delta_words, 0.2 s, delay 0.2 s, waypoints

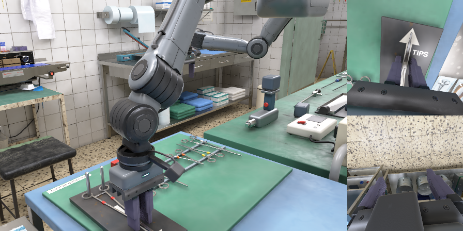R 60 305 1583, 0 100 0, 62 0 79, 94. L -72 382 506, 0 100 0, -71 0 -70, 20. Base. Camera 1278, 0 31 95, 100 1 0

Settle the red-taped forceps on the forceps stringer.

R right 0 L right 0 tipaway 0 close 20 B500500500
